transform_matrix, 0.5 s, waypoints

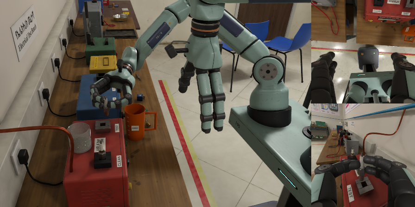R 727 -162 255, 53 82 -20, 85 -53 7, 7, tips 0 -18 158, 15 9 160, -15 16 160. L 524 94 382, 0 0 -100, 0 -100 0, 152, tips 0 92 177, 15 -91 178, -15 -91 178. Camera 799 640 745, -25 -82 -52, -96 28 2
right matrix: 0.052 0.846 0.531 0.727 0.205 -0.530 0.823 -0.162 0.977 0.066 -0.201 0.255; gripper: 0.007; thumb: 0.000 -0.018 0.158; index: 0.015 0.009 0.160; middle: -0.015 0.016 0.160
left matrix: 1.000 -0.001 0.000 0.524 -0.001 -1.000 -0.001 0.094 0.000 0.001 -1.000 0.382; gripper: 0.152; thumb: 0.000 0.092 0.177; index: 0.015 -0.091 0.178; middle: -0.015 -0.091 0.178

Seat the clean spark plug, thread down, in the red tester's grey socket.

right matrix: 0.034 0.795 0.605 0.741 -0.024 -0.605 0.796 -0.174 0.999 -0.041 -0.001 0.240; gripper: 0.000; thumb: 0.000 -0.011 0.155; index: 0.015 0.004 0.157; middle: -0.015 0.010 0.158
left matrix: 1.000 -0.001 0.000 0.524 -0.001 -1.000 0.000 0.094 0.000 0.000 -1.000 0.382
